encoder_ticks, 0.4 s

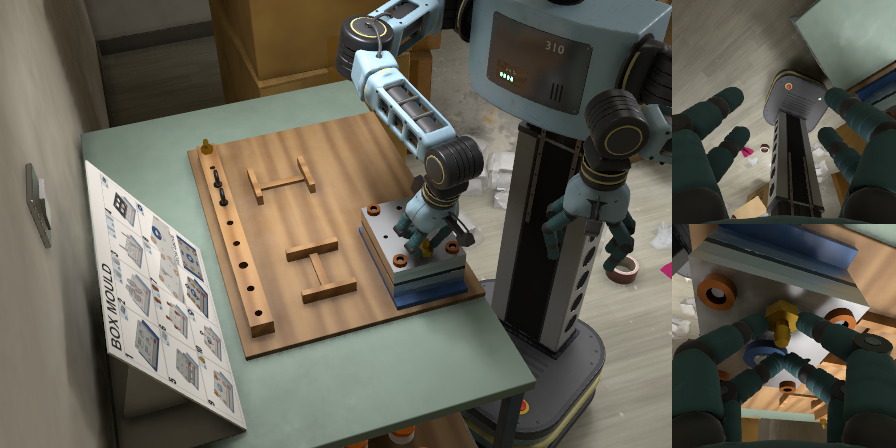R joints 96 0 -99 74 -83 100 -95, 448 9 115, -7 -29 -95, 98 -21 0, 18, tips 18 -18 130, 19 16 130, -19 6 128, -19 -6 128. L joints 109 66 -88 111 -75 105 -20, 420 280 247, -1 0 -100, 39 -92 0, 61, tips 19 39 131, 19 -39 131, -19 -38 131, -19 38 131. Torso joints 728. Base. Camera 1219 568 1037, -52 -51 -68, -68 73 -4
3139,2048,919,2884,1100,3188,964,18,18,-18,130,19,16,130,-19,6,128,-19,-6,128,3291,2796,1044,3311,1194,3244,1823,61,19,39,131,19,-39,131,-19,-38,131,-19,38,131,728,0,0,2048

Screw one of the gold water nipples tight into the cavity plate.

3100,2090,958,2834,1225,3158,1573,4,18,-10,127,19,3,125,-19,-2,124,-19,0,124,3291,2795,1044,3310,1194,3244,1822,61,19,39,131,19,-39,131,-19,-38,131,-19,38,131,728,0,0,2048
